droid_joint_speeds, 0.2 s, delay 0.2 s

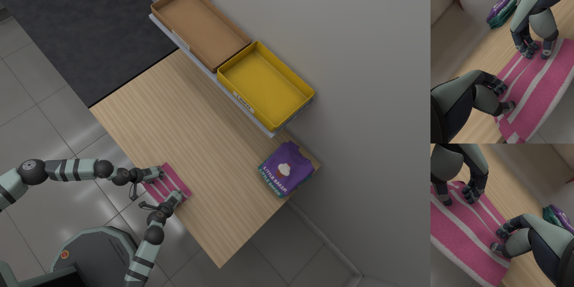R joints 67 13 103 52 38 25 -82, 660 -34 835, 1 15 -99, 98 20 4, 20, tips 13 24 104, 18 55 105, 3 57 105, -11 53 103. L joints 66 21 104 62 39 29 -77, 647 74 836, 1 -15 -99, -99 14 -4, 28, tips 13 -19 104, 17 -60 106, 3 -60 105, -11 -61 102. Torso joints 770. Base. Camera 678 -214 1963, 24 22 -95, 78 -63 6

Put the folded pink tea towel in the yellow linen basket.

[0.07, 0.11, 0.03, 0.25, 0.11, 0.10, 0.13, 0.71, 0.000, -0.010, 0.000, 0.000, 0.009, 0.003, 0.000, 0.000, 0.000, 0.000, 0.025, 0.001, 0.09, 0.06, 0.05, 0.15, 0.17, 0.05, 0.12, 0.59, 0.000, 0.005, 0.000, 0.000, 0.000, 0.000, 0.001, -0.005, 0.001, 0.000, 0.000, 0.000, 0.000, 0.000, 0.000, 0.00]
